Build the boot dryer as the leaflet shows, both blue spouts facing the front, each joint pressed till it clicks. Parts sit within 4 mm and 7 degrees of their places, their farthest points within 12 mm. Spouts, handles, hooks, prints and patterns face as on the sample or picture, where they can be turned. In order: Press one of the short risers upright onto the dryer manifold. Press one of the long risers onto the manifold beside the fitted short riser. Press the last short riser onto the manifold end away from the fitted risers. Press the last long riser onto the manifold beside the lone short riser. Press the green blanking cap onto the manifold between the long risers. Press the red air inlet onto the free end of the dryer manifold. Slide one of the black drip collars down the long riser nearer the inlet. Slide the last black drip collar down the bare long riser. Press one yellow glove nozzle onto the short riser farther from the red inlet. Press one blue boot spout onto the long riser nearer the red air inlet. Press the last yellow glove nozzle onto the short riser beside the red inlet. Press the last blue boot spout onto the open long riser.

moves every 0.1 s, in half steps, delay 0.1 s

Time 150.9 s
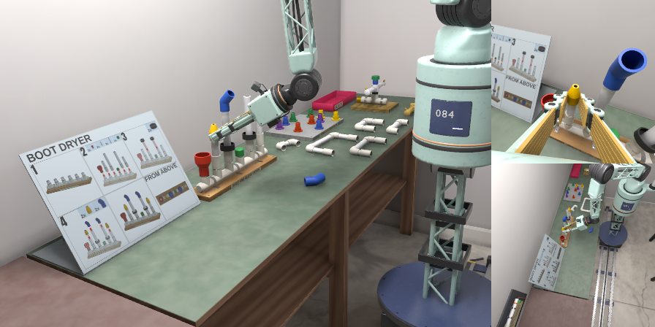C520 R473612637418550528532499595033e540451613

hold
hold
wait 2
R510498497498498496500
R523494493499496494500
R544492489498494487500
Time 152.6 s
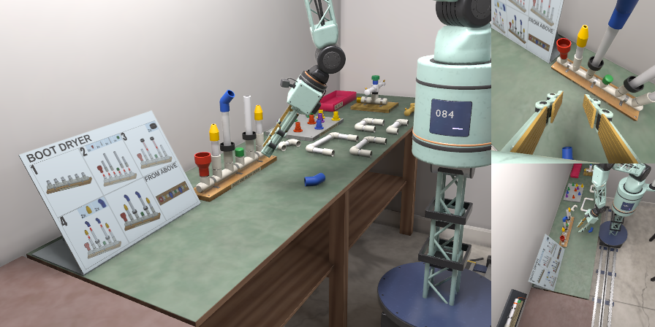C520 R517623632446584507510498599055e547435621

R601528500494486462500
R592526500495486464500
R580526500497486468500
R563526500498490474500
R547528501498494479500
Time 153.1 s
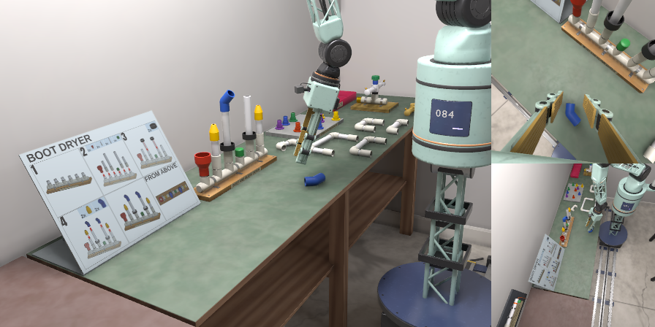C520 R542630632471596500497499600055e546433626

R527528500499496485500
R511524499
R502514499
hold
hold
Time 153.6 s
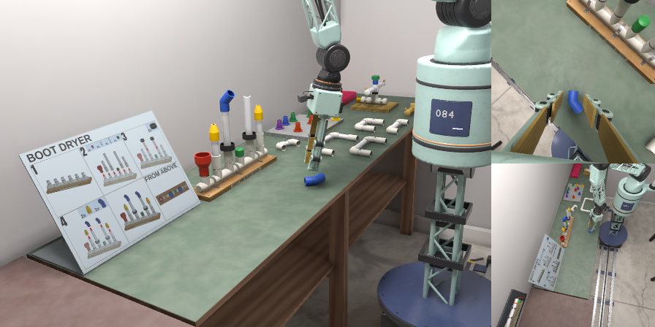C520 R548636632480598499494500600055e543437627

hold
R497508499
R496518500
R493532499501500502500
R491542500
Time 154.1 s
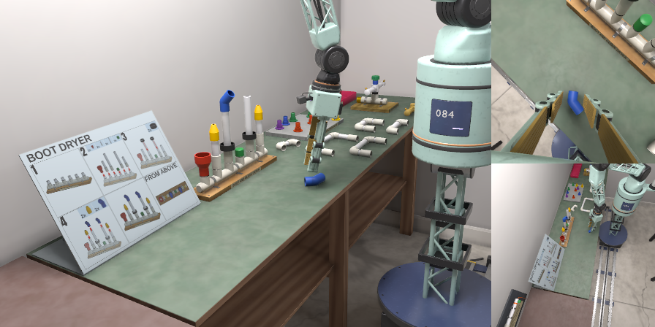C520 R548638632481598498494501600055e542439627

R491544500
R491542500
R493534499
R495526498499500503460
R496518500499500503460
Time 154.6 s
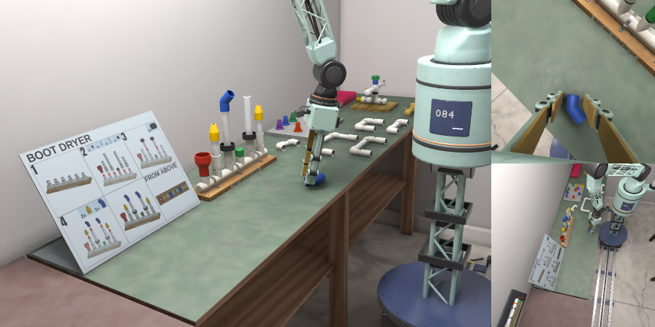C520 R546649632480598499494500600055e536451625

R498512501500500500460
hold
R500502500500500500460
R500500500500500500467
hold
